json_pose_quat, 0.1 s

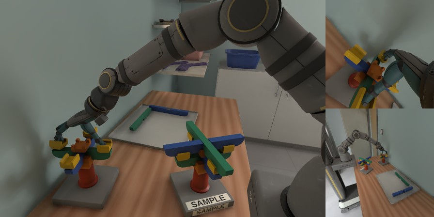R 634 -58 166, 4 1 -100, 98 17 4, 81, tips 12 -27 92, 18 106 93, 7 101 97. Base. Camera 289 314 492, 25 -87 -42, -96 -28 2
{"arm": {"position": [0.634, -0.058, 0.166], "rotation": [0.014, 0.643, 0.766, 0.016], "gripper": 0.081, "thumb": [0.012, -0.027, 0.092], "index": [0.018, 0.106, 0.093], "middle": [0.007, 0.101, 0.097]}, "base": [0.000, 0.000, 0.000]}

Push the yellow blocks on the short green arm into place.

{"arm": {"position": [0.634, -0.058, 0.176], "rotation": [0.012, 0.643, 0.766, 0.015], "thumb": [0.013, -0.028, 0.092], "index": [0.020, 0.108, 0.091], "middle": [0.005, 0.100, 0.097]}}
